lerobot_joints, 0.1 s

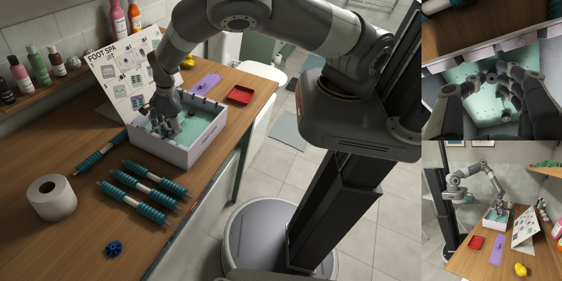R joints -40 64 -51 108 58 53 -27, 573 -4 77, 2 -1 -100, 78 -62 2, 23, tips 0 -24 176, 30 17 178, 0 22 175, -30 30 178. Torso joints 920. Base. Camera 317 683 731, 10 -71 -69, -98 -19 6
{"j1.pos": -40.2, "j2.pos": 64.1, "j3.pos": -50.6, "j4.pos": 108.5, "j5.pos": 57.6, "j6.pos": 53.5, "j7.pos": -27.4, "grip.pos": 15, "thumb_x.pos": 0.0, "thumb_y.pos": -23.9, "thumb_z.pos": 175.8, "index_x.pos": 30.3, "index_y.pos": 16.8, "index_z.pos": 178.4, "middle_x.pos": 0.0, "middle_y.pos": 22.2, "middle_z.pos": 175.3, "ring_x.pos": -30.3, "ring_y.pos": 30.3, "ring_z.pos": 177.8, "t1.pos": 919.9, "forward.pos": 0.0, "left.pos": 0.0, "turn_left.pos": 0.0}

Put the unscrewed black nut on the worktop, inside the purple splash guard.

{"j1.pos": -40.3, "j2.pos": 63.9, "j3.pos": -50.7, "j4.pos": 108.6, "j5.pos": 57.5, "j6.pos": 53.5, "j7.pos": -27.4, "grip.pos": 6, "thumb_x.pos": 0.0, "thumb_y.pos": -25.4, "thumb_z.pos": 175.8, "index_x.pos": 30.3, "index_y.pos": 17.0, "index_z.pos": 177.7, "middle_x.pos": 0.0, "middle_y.pos": 12.8, "middle_z.pos": 172.1, "ring_x.pos": -30.3, "ring_y.pos": 29.9, "ring_z.pos": 178.0, "t1.pos": 919.9, "forward.pos": -0.1, "left.pos": 0.0, "turn_left.pos": 0.0}
